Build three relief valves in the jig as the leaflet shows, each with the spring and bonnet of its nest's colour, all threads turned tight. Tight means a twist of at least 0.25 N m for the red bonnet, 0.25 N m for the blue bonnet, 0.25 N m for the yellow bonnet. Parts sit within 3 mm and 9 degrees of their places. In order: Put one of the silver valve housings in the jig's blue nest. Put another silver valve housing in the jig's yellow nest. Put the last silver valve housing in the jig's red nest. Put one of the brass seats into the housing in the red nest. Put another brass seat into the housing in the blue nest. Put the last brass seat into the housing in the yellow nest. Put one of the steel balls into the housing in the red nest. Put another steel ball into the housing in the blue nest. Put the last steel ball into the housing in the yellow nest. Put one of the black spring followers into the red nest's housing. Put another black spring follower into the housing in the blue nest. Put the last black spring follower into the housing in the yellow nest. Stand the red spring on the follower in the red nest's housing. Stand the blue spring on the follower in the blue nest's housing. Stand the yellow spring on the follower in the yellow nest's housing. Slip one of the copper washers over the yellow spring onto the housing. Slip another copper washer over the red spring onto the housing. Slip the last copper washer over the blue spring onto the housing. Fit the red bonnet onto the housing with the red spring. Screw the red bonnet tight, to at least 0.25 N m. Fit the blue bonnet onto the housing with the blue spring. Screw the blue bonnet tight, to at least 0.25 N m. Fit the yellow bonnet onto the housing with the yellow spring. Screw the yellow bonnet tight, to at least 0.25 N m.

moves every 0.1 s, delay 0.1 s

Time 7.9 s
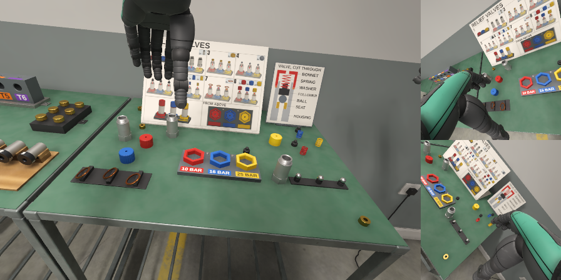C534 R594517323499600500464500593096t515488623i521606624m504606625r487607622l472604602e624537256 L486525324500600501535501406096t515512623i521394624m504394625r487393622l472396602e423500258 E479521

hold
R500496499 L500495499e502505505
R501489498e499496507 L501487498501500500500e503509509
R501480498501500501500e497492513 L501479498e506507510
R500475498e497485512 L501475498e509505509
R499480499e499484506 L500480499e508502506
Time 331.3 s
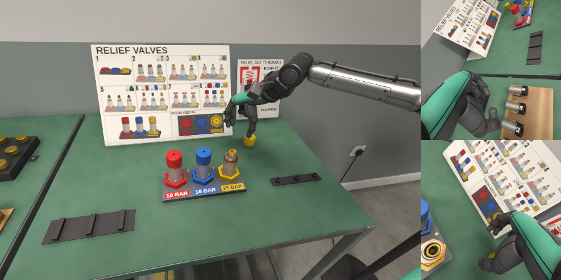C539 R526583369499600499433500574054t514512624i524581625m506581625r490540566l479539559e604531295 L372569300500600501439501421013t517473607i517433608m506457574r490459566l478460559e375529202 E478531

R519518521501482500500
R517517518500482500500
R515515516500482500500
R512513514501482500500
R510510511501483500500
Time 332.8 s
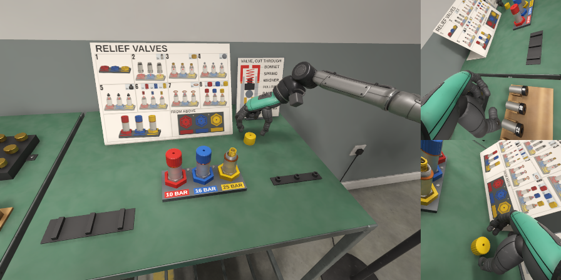C539 R539595384499600500406499534054t514512624i524581625m506581625r490540566l479539559e595537303 L372568300500600501439501421013t517473607i517433608m506457574r490459566l478460559e375529202 E478531

R501519500
R500514500
R499506499
R500502499
Re499496501
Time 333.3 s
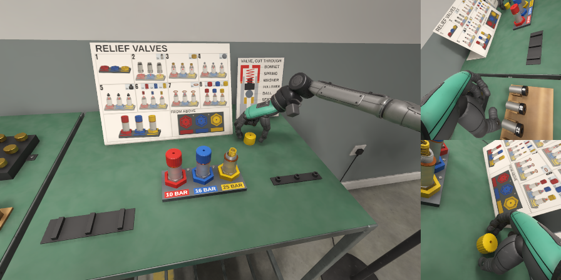C539 R539602383499600500406499534054t514512624i524581625m506581625r490540566l479539559e595539303 L372568300500600501439501421013t517473607i517433608m506457574r490459566l478460559e375529202 E478531

hold
hold
Rt501503500i500497500m500497500
R500500500t501505500i500495500m500495500
R500500500t500505500i500495500m500495500
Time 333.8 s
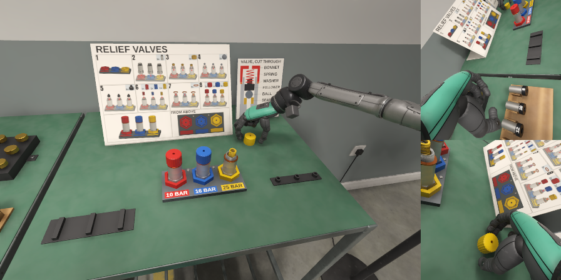C539 R539602383499600500406499534053t515513624i524581625m506580625r490540566l479539559e594538303 L372569300500600501439501421013t517473607i517433608m506457574r490459566l478460559e375529202 E478531

Rt500505500i500495500m500495500
Rt500504500i500495500m500495500
Rt500504500i500495500m500495500
Rt500504500i500495500m500495500
Rt500504500i500495500m500495500
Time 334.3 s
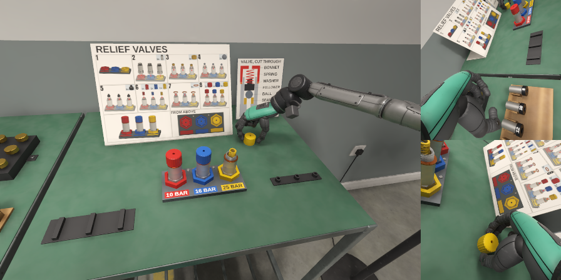C539 R539602383499600500406499534037t515520624i524572625m506572625r490540566l479539559e594538303 L372569300500600501439501421013t517473607i517433608m506457574r490459566l478460559e375529202 E478531

Rt500504500i500495500m500495500
Rt500504499i500499499m500498499
Rt501513497i499496499m500496498r500500498l500500498
Rt502520495i499493498m500493497r500500497
Rt502520495i499491498m500491497l501500497
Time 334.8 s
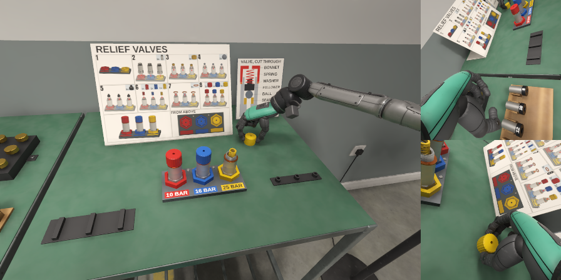C539 R539603383499600500406499534031t515523624i524570625m506569625r490540565l479539558e594538303 L372569300500600501439501421013t517473607i517433608m506457574r490459566l478460559e375529202 E478531

Rt501520495i499489497m500490496r500500497
R499498499500499500500t501519495r500500497l501501498
R497492494500492500500m499490497l500500498
R494484488500486500500i498490498r500500497l500500498
R491480483500483500500
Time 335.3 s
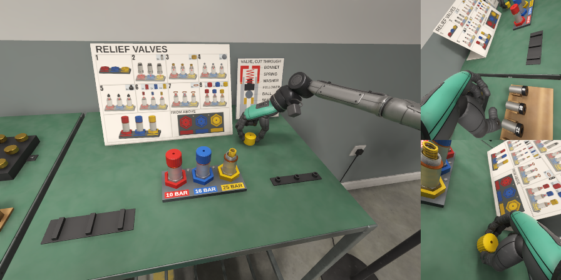C539 R538600382499600500403499526030t515523624i524569625m506569625r490540561l479540555e594538303 L372569300500600501439501421013t517473607i517433608m506457574r490459566l478460559e375529202 E478531

R489478480500483500500r500501497l500501498
R487476477500483500500
R486475474500483499500
R485475472500483500500r500501498l500501499
R485475472499483500500
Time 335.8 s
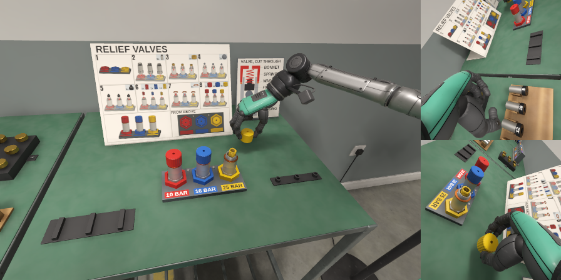C539 R531588370500600501400500494030t515523624i523569625m506568625r490541558l478541552e595535303 L372569300500600501439501421013t517473607i517433608m506457574r490459566l478460559e375529202 E478531

R485476472499482500500
R484477472499482500500r500501499l500501499
R484480472499483500500e496492503
R485482473500483500500e496492503
R486486475500483500500e495494503
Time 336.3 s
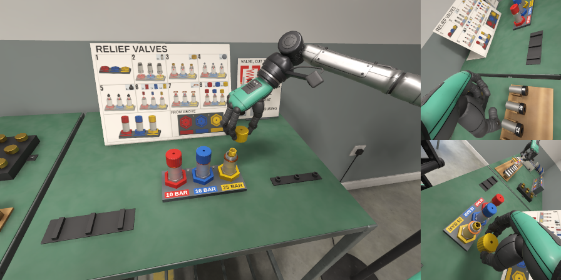C539 R522576354500600500408500462030t515523624i523569625m506568625r490543556l478542551e595532303 L372569300500600501439501421013t517473607i517433608m506457574r490459566l478460559e375529202 E478531

R487491477499483500500
R490499482499483500500
R494508488499484500500
R497506495500490500500
R499502499500497500500
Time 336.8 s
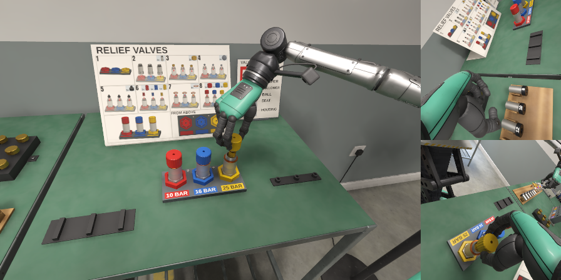C539 R517575345500600500423500436030t515523624i523569625m506568625r490543556l478542551e591531305 L372569300500600501439501421013t517473607i517433608m506457574r490459566l478460559e375530202 E478531

hold
hold
R501502500
R501505501
R501512501
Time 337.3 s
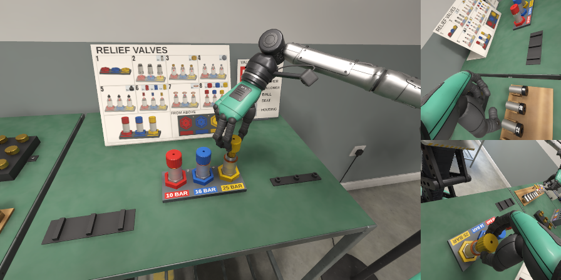C539 R517576345500600500424500435030t515523624i523569625m506568625r490543556l478542551e591532306 L372569300500600501439501421013t517473607i517433608m506457574r490459566l478460559e375530202 E478531

R501516500
R500514499
R500508499
R500503500t500519495i499489497
hold
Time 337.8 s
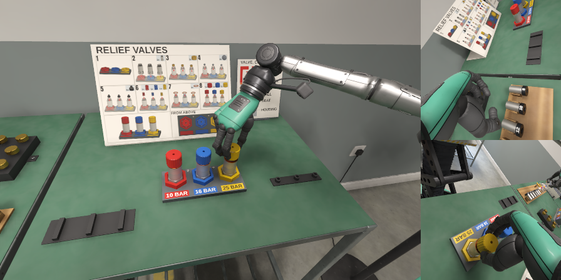C539 R517582345500600500424500435030t515523624i523569625m506568625r490543556l478542551e591534306 L372569300500600501439501421013t517473607i517433608m506457574r490459566l478460559e375530202 E478531

hold
hold
R500500500500522500500
R500500500500544500500e531498476
R502500499500552500500
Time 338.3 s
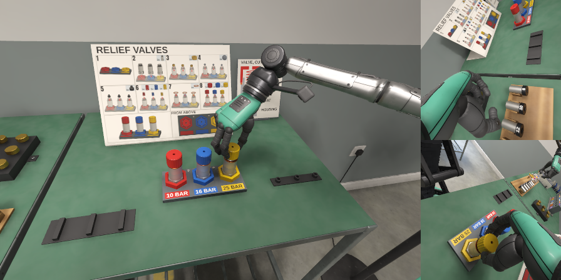C539 R517582345500600500411500454030t514523624i524569625m506568625r490543556l478542551e594534304 L372569300500600501439501421013t517473607i517433608m506457574r490459566l478460559e375530202 E478531

R502501499500552500500
R501501499501550500500
R501500500501548500500
R502500499500547500500
R502500499500547500500t504519495
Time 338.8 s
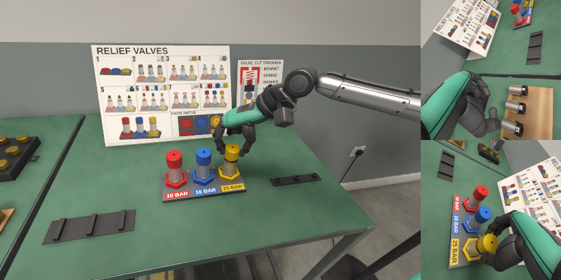C539 R517583345500600500410500543030t513523624i524569625m506569625r490543556l478542551e608534290 L372570300500600501439501421013t517473607i517433608m506457574r490459566l478460559e375530202 E478531

R501500499501547500500
R501500499501548500500
R501500499500550500500e484493520
R501500499500552500500
R500500499500553499500
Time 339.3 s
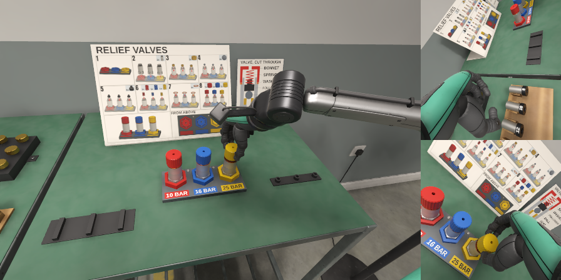C539 R517582344498600500477500597030t515523624i524569625m506569625r490543556l478542551e606532292 L372569300500600501439501421013t517473607i517433608m506457574r490459566l478460559e375529202 E478531

R500500499500553499500e459489535
R500500499500552499500
R500500498499552499500e454492528
R499500498499542499500e461490520
R500499499500522498500
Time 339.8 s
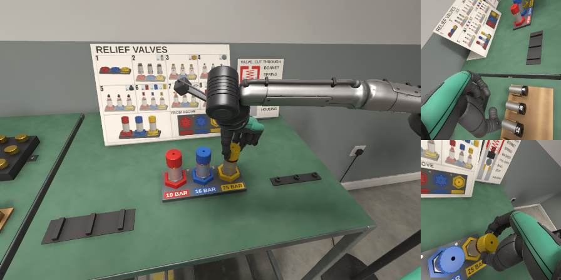C539 R517582344498600500567501574030t515523624i524569625m506568625r490543556l478542551e586528308 L372569300500600501439501421013t517473607i517433608m506457574r490459566l478460559e375529202 E478531

hold
R501500499499501500500
hold
hold
R500499499t501511498i499494499m500495498e501494499
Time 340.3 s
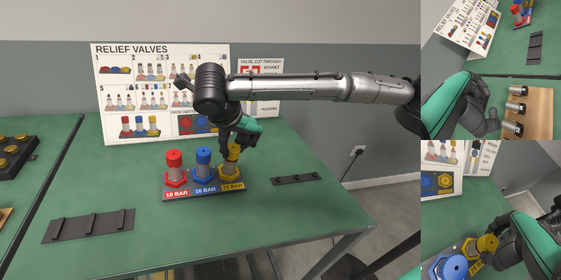C539 R517582344500600500575500566030t515523624i524569625m506568625r490543556l478542551e581526311 L372569300500600501439501421013t517473607i517433608m506457574r490459566l478460559e375529202 E478531

Rt500501500i500499500m500499500e500493499
Rt500499500i500501500m500501500
R500499499500496500500t500499500i500502500m500501500
R500500500500478500500t500499500i500502500m500502500e517494491
R499500500500458500500t500498500i500502500m500503500
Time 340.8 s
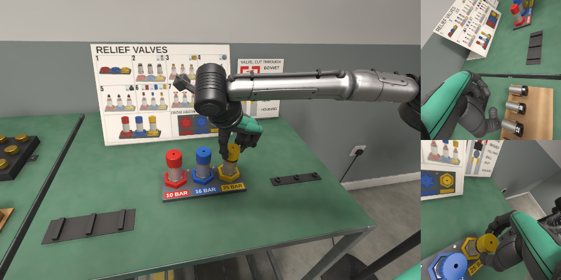C539 R517582344500600500570500571034t515521624i524571625m506570625r490543556l478542551e581525310 L372569300500600501439501421013t517473607i517433608m506457574r490459566l478460559e375529202 E478531

R500499499500449500500t500497500i500503500m500503500
R501499499500447500500
R501499500500446501500
R500500500500446501500i500499500
R499500500500448501500
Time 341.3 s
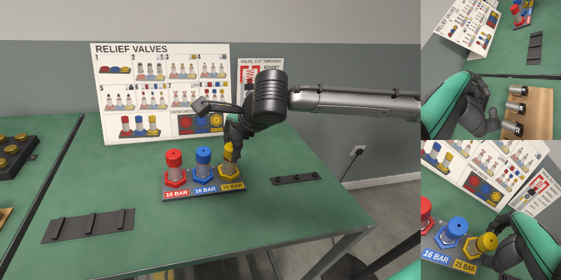C539 R517582344500600499482501598041t515519624i524575625m506574625r490543556l478542551e601528297 L372568300500600501439501421013t517473607i517433608m506457574r490459566l478460559e375529202 E478531

R499499500500450501500
R499499501500453501500
R499500501500455501500
R499500501500455501500e496497506
R500499501500454501500m500501500r500500501l500499501
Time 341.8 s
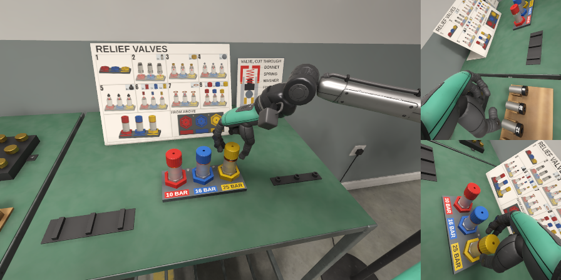C539 R516582344500600499412501547040t515518624i524574625m506574625r490543556l478542551e609533289 L372569300500600501439501421013t517473607i517433608m506457574r490459566l478460559e375529202 E478531

R501499501500453501500r500500503l500498503
R501500501500450501500i500501500r500499504l501498505
R501499502500447501500r500498507l501499503e470496529
R500499502500446500500r500499504l501498503
R500499501500446500500r500501503l501498503
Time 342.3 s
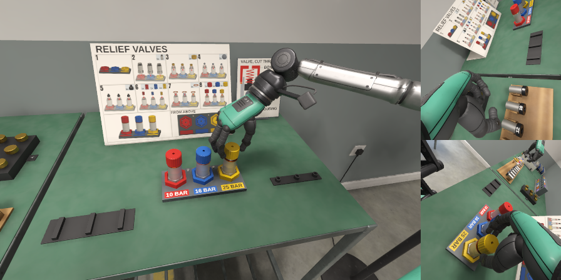C539 R517582344499600500409499458041t515518624i524575625m506575626r490541562l478540555e599531299 L372569300500600501439501421013t517473607i517433608m506457574r490459566l478460559e375529202 E478531

R500500500499447500500r500500502e457497527
R500500500500447499500r500499503e456493523
R500499500501446499500l500501501
R500500499500451499500e463495514
R500500500500471499500l500501501
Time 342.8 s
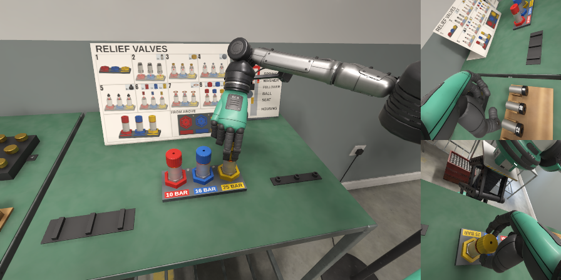C539 R517582344499600499486499401041t515518624i524575625m506575626r490540566l479538558e577529313 L372569300500600501439501421013t517473607i517433608m506457574r490459566l478460559e375529202 E478531

Rl500500501
Rl500500501
R501500499500500499500
Rt500504500i499496500m500496500
R500501500t500505500i499495500m500495500
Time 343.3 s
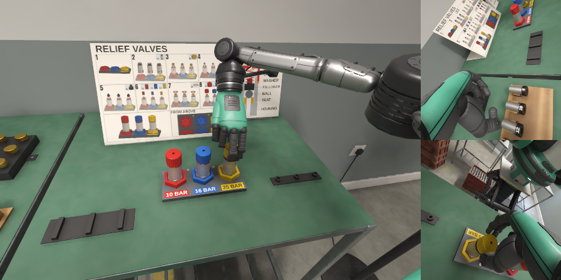C539 R517582344500600499503499400041t515518624i524575625m506574626r490540566l479539559e571528314 L372568300500600501439501421013t517473607i517433608m506457574r490459566l478460559e375529202 E478531

R500501501t500505500i500495500m500495500
Rt500499500i500495500m500495500
Rt500501500i500499500m500499500
Rt501510498i499496499m500496498r500500499l500500499
R500500501500505500500t502520496i499493498m500493497r500500497l501500497
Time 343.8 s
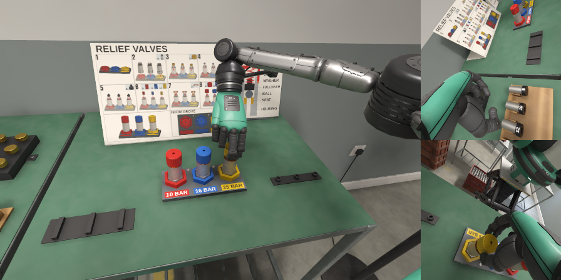C539 R517582345500600499503499400033t515521625i524570626m506569626r490540566l479539559e571528315 L372568300500600501439501421013t517473607i517433608m506457574r490459566l478460559e375529202 E478531

R500501501500524500500t502522494i499490497m500490496
R501500500500542500500r500500497l501501497e530501489
R502500500500551500500t502521494i498488497m500488496r500500497l501500497
R501500500500553500500r500500497l500500498
R501500500500553500500r500500497l500500498e543502475
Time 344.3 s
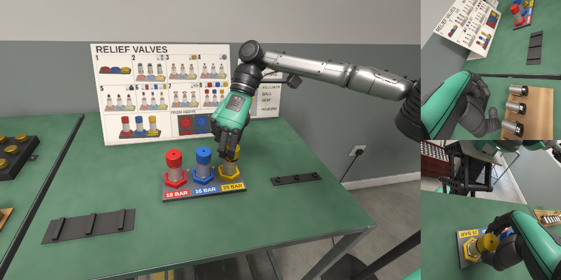C539 R517583345500600499443499418030t514525624i524569625m506569625r491540561l479539555e582529311 L372569300500600501439501421013t517473607i517433608m506457574r490459566l478460559e375529202 E478531

R501500500500552500500
R501500500500552500500r500501497l500501498
R501500499501552500500
R500500499501551500500
R500500499500549500500t503520494r499501499l500501499
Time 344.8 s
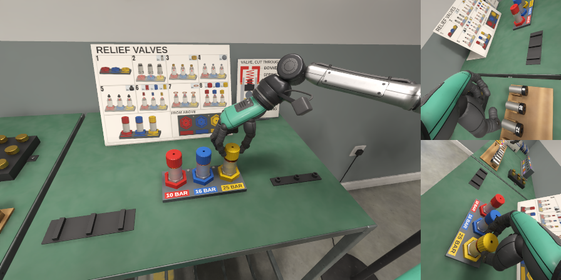C539 R517583345500600498400500501030t514524624i524569625m506569625r491541557l479540552e603531296 L372569300500600501439501421013t517473607i517433608m506457574r490459566l478460559e375530202 E478531

R499500499500546500500
R499500499501545500500
R499500499501545500500t504521494r500501499l500501499e502497498
R499500498501545499500
R498500498500546499500
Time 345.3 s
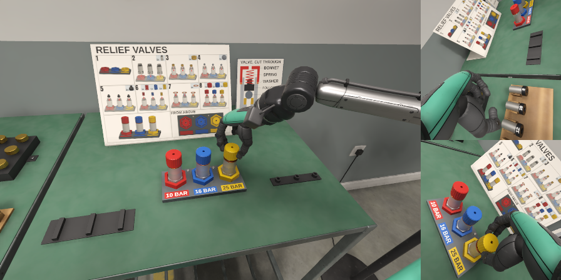C539 R517583345498600498436500577030t514524624i524569625m506569625r490542556l478542551e609532289 L372569300500600501439501421013t517473607i517433608m506457574r490459566l478460559e375530202 E478531

R499500499500549499500e480487523
R500500499500551499500
R501500499500552499500
R501500499500553499500e458485532
R500500499500553499500
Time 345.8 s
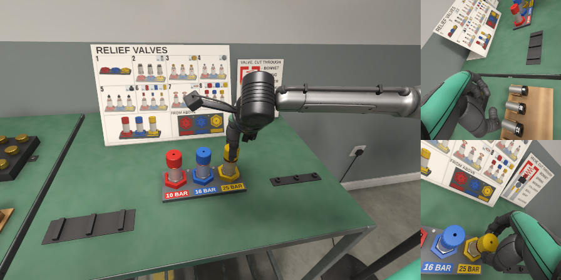C539 R517583344497600499524502597030t515524624i524569625m506569625r490542556l478542551e598526300 L372569300500600501439501421013t517473607i517433608m506457574r490459566l478460559e375530202 E478531

R499499499500546498500
R499499499499526498500e475495513
R500499499499509499500
hold
hold
